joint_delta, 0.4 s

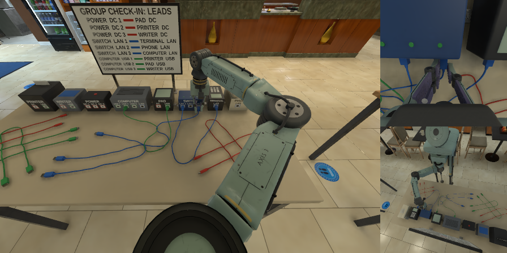R joints 47 102 -86 83 100 -94 36, 804 -45 848, 2 -1 -100, 3 -100 1, 15. Torso joints 563. Base. Head 0 46. Camera 236 0 1294, 70 0 -72, 0 -100 0

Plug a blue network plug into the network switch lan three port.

R486497498475493501488485 B500500500 E501500
